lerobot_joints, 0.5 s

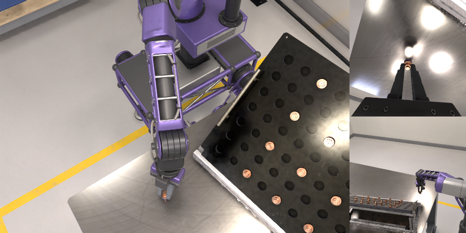R joints -42 58 24 58 -30 58 37, 453 550 895, 18 10 -98, -52 86 -1, 15. Torso joints 90. Camera 561 793 1835, -25 -41 -88, -84 54 -2
{"j1.pos": -42.2, "j2.pos": 58.0, "j3.pos": 24.0, "j4.pos": 57.9, "j5.pos": -30.0, "j6.pos": 58.3, "j7.pos": 36.6, "grip.pos": 18, "t1.pos": 89.6}

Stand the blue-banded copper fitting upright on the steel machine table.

{"j1.pos": -42.4, "j2.pos": 57.6, "j3.pos": 24.0, "j4.pos": 58.7, "j5.pos": -29.9, "j6.pos": 58.1, "j7.pos": 37.0, "grip.pos": 0, "t1.pos": 89.6}
